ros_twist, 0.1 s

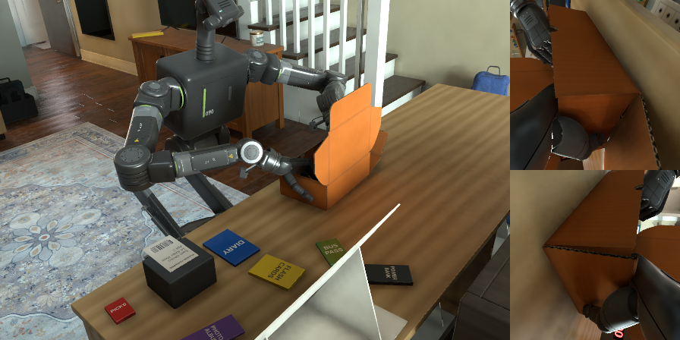R 598 -95 32, 75 2 -67, -3 100 0, 4, tips 15 33 124, 20 52 122, 4 53 123, -12 53 121, -27 55 109. L 567 130 29, 71 8 -70, -12 99 -1, 0, tips 13 -37 124, 24 -48 125, 7 -49 124, -10 -43 56, -22 -42 51. Base. Camera 1281 -981 728, -63 61 -48, 72 69 -6

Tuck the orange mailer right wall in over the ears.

right_twist: {linear: {x: 0.000, y: 0.000, z: 0.000}, angular: {x: -0.24, y: -0.05, z: 0.03}}
right_gripper: {position: 0.000}
right_thumb: {thumb_x: -0.002, thumb_y: -0.017, thumb_z: 0.009}
right_index: {index_x: 0.000, index_y: 0.000, index_z: 0.000}
right_middle: {middle_x: 0.000, middle_y: 0.000, middle_z: 0.000}
right_ring: {ring_x: 0.000, ring_y: 0.000, ring_z: 0.000}
right_little: {little_x: 0.000, little_y: 0.000, little_z: 0.000}
left_twist: {linear: {x: 0.000, y: 0.000, z: 0.000}, angular: {x: 0.00, y: 0.00, z: 0.00}}
left_gripper: {position: 0.000}
left_thumb: {thumb_x: 0.000, thumb_y: 0.000, thumb_z: 0.000}
left_index: {index_x: 0.000, index_y: 0.000, index_z: 0.000}
left_middle: {middle_x: 0.000, middle_y: 0.000, middle_z: 0.000}
left_ring: {ring_x: 0.000, ring_y: 0.000, ring_z: 0.000}
left_little: {little_x: 0.000, little_y: 0.000, little_z: 0.000}
cmd_vel: {linear: {x: 0.000, y: 0.000}, angular: {z: 0.00}}
